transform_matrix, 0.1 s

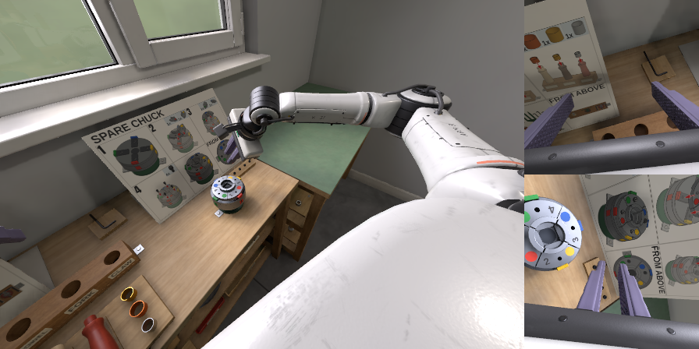R 571 -212 136, 56 14 -82, 83 -15 54, 22. L 506 322 193, 57 10 -82, 17 -98 0, 128. Base. Camera 137 -45 505, 58 -40 -71, -56 -83 0
right matrix: 0.046 0.828 0.559 0.571 0.979 -0.149 0.141 -0.212 0.200 0.541 -0.817 0.136; gripper: 0.022
left matrix: 0.806 0.173 0.566 0.506 0.142 -0.985 0.099 0.322 0.575 0.000 -0.818 0.193; gripper: 0.128
base: 0.000 0.000 0.000

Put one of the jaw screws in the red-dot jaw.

right matrix: 0.308 0.787 0.534 0.582 0.831 -0.496 0.251 -0.223 0.462 0.367 -0.807 0.116
left matrix: 0.806 0.173 0.566 0.506 0.142 -0.985 0.100 0.321 0.575 -0.001 -0.818 0.193
